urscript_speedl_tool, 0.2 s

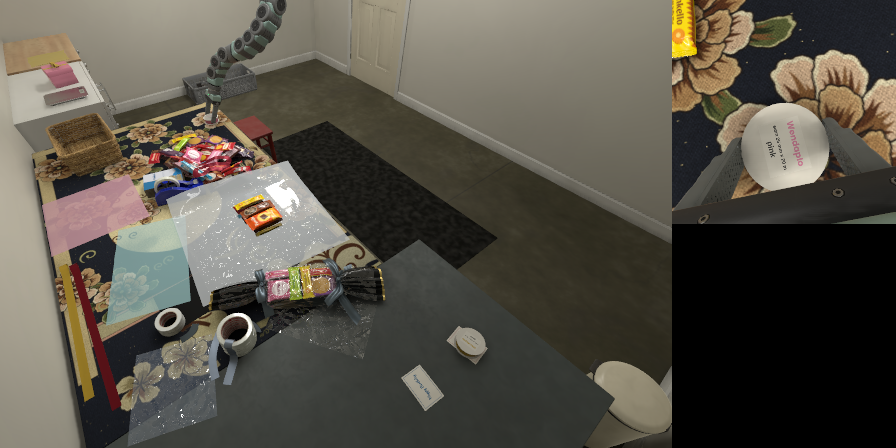R -740 950 1759, -32 91 -24, -60 0 80, 82. Base. Camera 976, 0 73 69, 100 0 0

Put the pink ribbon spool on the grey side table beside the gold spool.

speedl(in_tool([0.048, -0.011, -0.106, 0.00, 0.00, 0.00]), a=5)
rq_move(87)
set_base([0.000, 0.000, 0.00])
